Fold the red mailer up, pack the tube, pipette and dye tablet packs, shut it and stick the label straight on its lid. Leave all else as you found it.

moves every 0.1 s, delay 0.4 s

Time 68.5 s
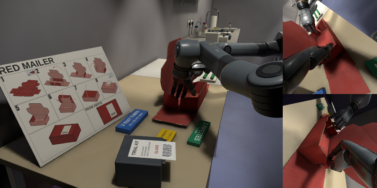C521 R559588516456587521438487423000t513541622i524552625m506545564r486543556e681544531 L536585451475595483474477406000t567405579i527419605m506415611r484421605e564536352

R497493506t500499500i500499499 Li500499500m500497502
R498485504t500497500i500500499
R502476503499499499500t501491500i501511499m500499504r500499503
R508471505497498498500t503498501i501508500m500499505r500499505
R514476517490494496500t503494501i501507498m500500505r500499505e507488505
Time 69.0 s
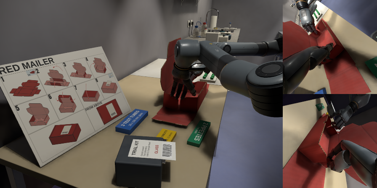C521 R559587517457588520437487423000t513540622i524556626m506545564r486543556e681543531 L536585451474595483473476407000t567405579i527419605m506415611r484421605e564536352

R519485530483489494500t502491501i500506499m500500505r500499505e502495502
R521494540479486494500t501493500i500503499m500500505r500499505e492500501
R520503547476484494500t501491500i501507500m500499505r500499504
R517511546477485494500t501496500 Li500500501
R512516537480488494500r500500501
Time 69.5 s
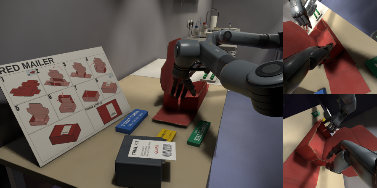C521 R565575524460592505443480420006t516531623i525563625m506545569r487541562e683538534 L536585451474595483473476407000t567405579i527419604m506415611r484421605e564536352

R509519529484489495500m500500501r500500501
R507520526486490495500 L498509497
R505522521490493496500 Lm500496502
R502525515494496497500
R501519508 L498509498
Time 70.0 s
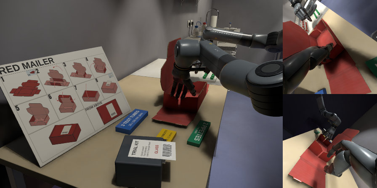C521 R575579543473589463460454421016t517524623i526569625m506544574r487540566e666539534 L536585451474595483473476407000t567405579i527419605m506416611r484421605e564536352

R500509502 Li500499500
Lm500496503
hold
hold
hold
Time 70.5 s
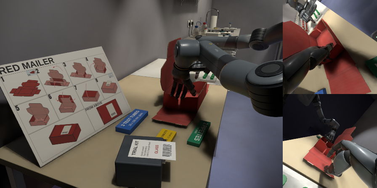C521 R578588549478585452464447423016t517524623i526570625m506544575r487540567e649535531 L536585451474595483473476407000t567405579i527419605m506415611r484421605e564536352

R497502501 Li500499501
R496503501
hold
hold
hold
R499509500 Li500499500
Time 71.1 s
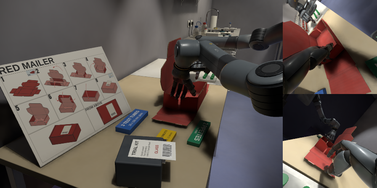C521 R577588549479585452464448423016t517524623i526570625m506544575r487540567e648535531 L536585451474595483473476407000t567405579i527419605m506416611r484421605e564536352

R500517499 Lm500495502
R499518498
R498515497
R496510495
R495506493
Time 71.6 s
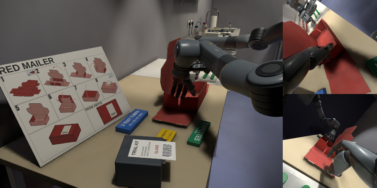C521 R577590549479585452464448423016t517524623i526570625m506544575r487540567e646535530 L536585451474595483473476407000t567405579i527419605m506416611r484421605e564536352

R495505491t500496501 Lm500496503
R494505490t500497501i500498500
R494506491i499496500
R494507492 L498509498
Rt501501500i500496500 Li500500501
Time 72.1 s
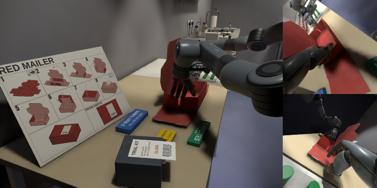C521 R577594547479585453464448423015t517525623i526570625m506544575r487540567e647537530 L536585451474595483473476407000t567405579i527419604m506415611r484421605e564536352

Ri499496500
R496508495i500496500
Rt500500501i500496500 Lm500495502
Rt500499500i500496500 Li500498501
Ri500496500 Lm500495501
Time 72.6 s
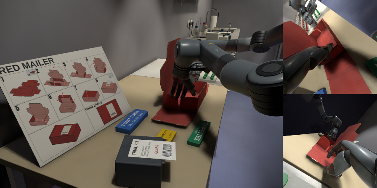C521 R576594546479586453463449422016t517522623i525565625m506544575r487540567e649538530 L536585451474595483473476407000t567405579i527420604m506416611r484421605e564536353

R497508495i500495500
Ri500495500 Lm500496501
Ri500495500
R497507496i500495500 Li500498502
Rt500503500i500497499 L499509499i500497502
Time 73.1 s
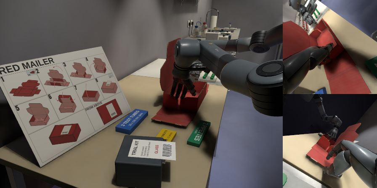C521 R576594545479586453463449422014t517521623i525559625m506544575r487540567e649538530 L536585451474595483474476407000t567405579i527420604m506415611r484421605e564536352

R497507496t500506500i499495497m500500498r500500499
Rr500500498 Lm500497502
Ri500498499m500500497 L499510499
Rr500500498
Li500498501
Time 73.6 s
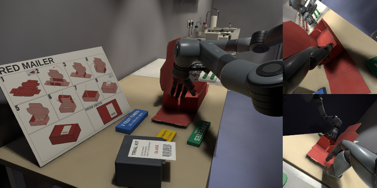C521 R576594546479586453463449422010t517521623i524551624m506544575r487540567e648538530 L536585451475595483474476407000t567405579i527419605m506415611r484421605e564536352

hold
Rt501504500 Lm500497501
Li500498500
hold
R496506494 Lm500496502
hold
R496506495
hold
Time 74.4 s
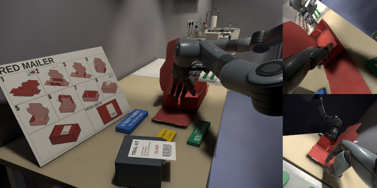C521 R576594546479586453463449422006t517523623i524549623m506544572r487540564e649538530 L536585451475595483474476407000t567405579i527419605m506416610r484421605e564536353

hold
Li500498502
Lm500495502
hold
hold
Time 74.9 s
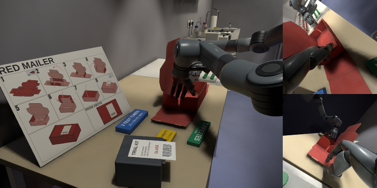C521 R576594546479586453463449422005t517524623i524549623m506544572r487540564e648538530 L536585451475595483474476407000t567405579i527419604m506416611r484421605e564536353

hold
hold
hold
hold
Lm500496503
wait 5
Li500499501
hold
Lm500496502
hold
hold
hold
hold
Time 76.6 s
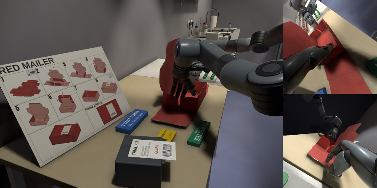C521 R576594546479586453463449422005t517524623i524549623m506544572r487540564e648538530 L536585451475595483474476407000t567405579i527419605m506415611r484421605e564536353

hold
R496505495499500500500 Li500498500m500495501
R495500493502500499500
R493494489504500498500e520504505
R492491486506500497500
R493490487508500496500t501508499i500497500
R492490485511500495500 Li500499502m500497502
R491491484513500493500
R491494481515500492500 Lm500498503
R490496481517500492500t500508499i500498500 Li500500501
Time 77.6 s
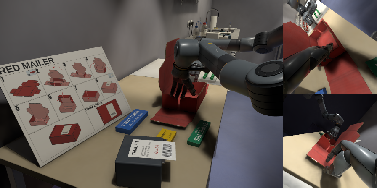C521 R574591542483590461461457418008t517522623i524549623m506544572r487540564e657539532 L536585451475595483474476407000t567405579i527418604m506414610r484421605e564536353

R490498480518499492500
R490500481518499492500i500498499 Lm500500501
R491503482518500492500t500508499i499495498 Lm500502499r500499501
R493504484517500492500t500507499i500499499 Li500501499m500503498
R495503490511500495500t501507499i500498499m500500499r500500499
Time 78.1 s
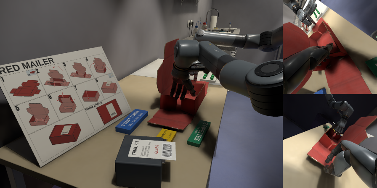C521 R571588535495599487458486410002t517526623i523546623m506544572r487540564e662537534 L536586451475595482474475407000t567405579i527418605m506413612r484421605e564536353

R498501497t500502501i500506502m500500503r500500503
R501493503497500502500t500504501 Lr500500501
R502485506492500504500t500505500
R501480504492500503500t500506500
R499479500494500502500t500506500
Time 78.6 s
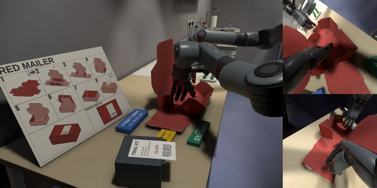C521 R568589528508599514459516410000t517532623i523543622m506544571r487540563e658535534 L536586451474595481474475407000t567405579i527419605m506415611r484421605e564536353

R496479493t500506500
R494480488500500500500t501503499i500501500
R491482483504500498500t501503499i500499500r500500499
R489485478506500497500m500500499
R487489473508500496500t501504499e483492499
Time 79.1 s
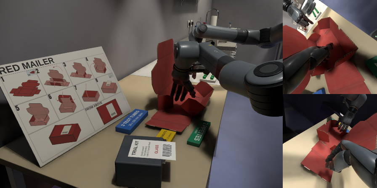C521 R568580529503600503458504409000t516537624i524549624m506544575r487540567e660533536 L536587451474595481474474407000t567405579i527419605m506415611r484421605e564536353

R486494471510500495500t501505499i500497499m500500498r500500498
R484498469513500494500m500500497r500500497 Lr500499501
R485502470513500494500m500500497
R490502481509500496500t501503499i500498499
R498501497502500499500
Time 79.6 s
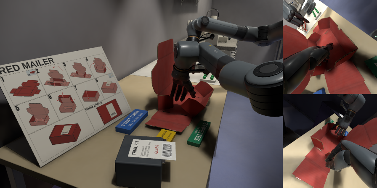C521 R563572518508599514458516410000t516538624i524550625m506544574r487540566e652530535 L536587451474595481474474407000t567405579i527419605m506415611r484421606e564536353

R508499516493500504500t501501499i500500499m500500501r500500501
R515498531486500507500i500502500m500500503r500500503
R517500536485500507500t500494500i501509500m500500504r500500504
R514503533487500506500t500498500i500505500 Lr500501500
R509498523490500504500t500493500i501508500
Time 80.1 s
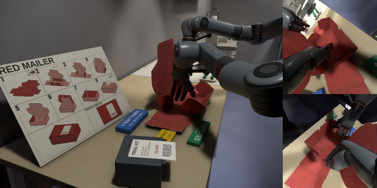C521 R559571509514595527460530413000t516539624i524550625m506544571r487540563e647529533 L536587451474595482473475407000t567405579i527419605m506415611r484420606e564536353

R506490515491500503500t500497500i500503500
R507484511489500504500t500492500i501508500 L499502498
R511483513487500506500t500497500i500503500 L499502498
R513488518485500507500t500493500i500507500
R512496523484500507500t500497500i500503500
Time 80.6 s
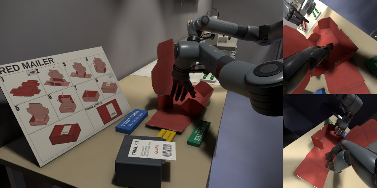C521 R566570524503600504458505409000t517534623i525559624m506544575r487540567e659530537 L536587451474595481473474407000t567405579i527419605m506415611r484421606e564536353

R510504524484500507500t500492500i501507500
R509509525485500507500t500497500i500503500
R509510525485500506500t500493500i500507500
R508509523486500506500t500490500i501510500
R505506514491500504500t500489500i501510500
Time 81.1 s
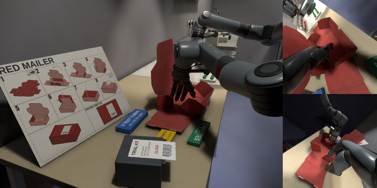C521 R571564533491597478459476412011t517527623i525566624m506544575r487540567e665532537 L536587451474595481473474407000t567405579i527419605m506415611r484421606e564536353

Lr500499501
L499502499
hold
hold
hold
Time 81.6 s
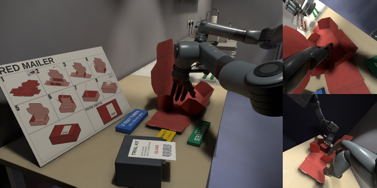C521 R575568542481588457463453420030t516514623i526578625m506544575r487540567e662535535 L536587451474595481473474407000t567405579i527419605m506415611r484422605e564536353

R500500501
R501500500
hold
R500500500
hold
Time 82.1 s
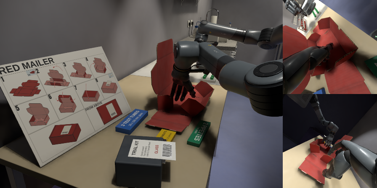C521 R575568542481588457462453420033t516512623i527580625m506544575r487540567e662535535 L536586451474595481473474407000t567405579i527419605m506415611r484421606e564536353

Lr500501500
R499505499t500507500i499495500 L500498499
R499515497499501500500t500511500i499490500 L500489500
R499523495498501501500t501509500i500493500m500500499r500500499 L501482502
R499525495498501501500t501500500i500500501m500500501r500500499e499507497 L501478503
R500524496498500501500t500502500i500498500r500499500 L501478503
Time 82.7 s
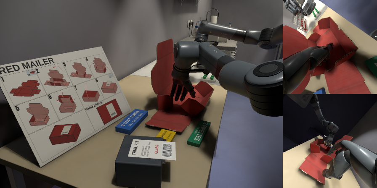C521 R575568542481588457462453420033t516512623i527580625m506544575r487540567e662535535 L536586451474595481473474407000t567405579i527419605m506415611r484421606e564536353

R500524495498500501500t500508498i499491498m500500499r500500499 L501478502r500499500
R499524494498501501500t501522495i498478494m500500497r500500497 L501483501
R499524495498501501500t500501500i500500501m500501500r500500501 L501492500
R499519496t501505500i500496500m500500499r500501500
R499509498t499490503i501511503m500500502r500500502
